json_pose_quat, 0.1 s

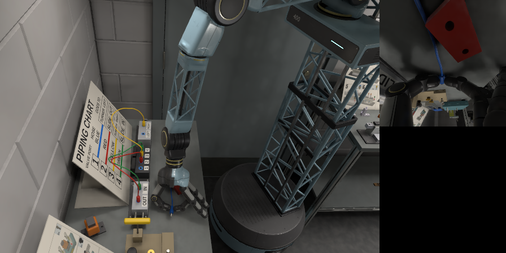R 725 219 7, 17 47 -87, -89 44 7, 7, tips 0 -18 157, 30 125 157, 0 13 159, -30 120 161. Camera 958 721 955, -34 -65 -68, -92 38 9
{"arm": {"position": [0.725, 0.219, 0.007], "rotation": [0.201, -0.502, 0.825, 0.164], "gripper": 0.007, "thumb": [0.000, -0.018, 0.157], "index": [0.030, 0.125, 0.157], "middle": [0.000, 0.013, 0.159], "ring": [-0.030, 0.120, 0.161]}}

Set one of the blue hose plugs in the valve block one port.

{"arm": {"position": [0.726, 0.219, 0.008], "rotation": [0.201, -0.502, 0.825, 0.163], "gripper": 0.000, "thumb": [0.000, -0.009, 0.152], "index": [0.030, 0.118, 0.162], "middle": [0.000, -0.002, 0.150], "ring": [-0.030, 0.113, 0.167]}}
